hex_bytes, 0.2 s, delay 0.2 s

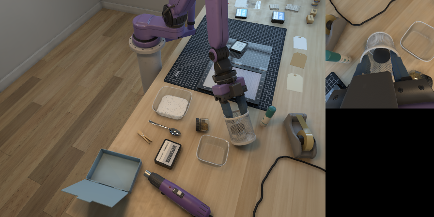R 215 590 416, 29 75 -60, -90 0 -44, 46. Camera 683, -5 79 61, 100 6 0

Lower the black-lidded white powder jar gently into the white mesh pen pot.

81C7F48097FE7B08007A4
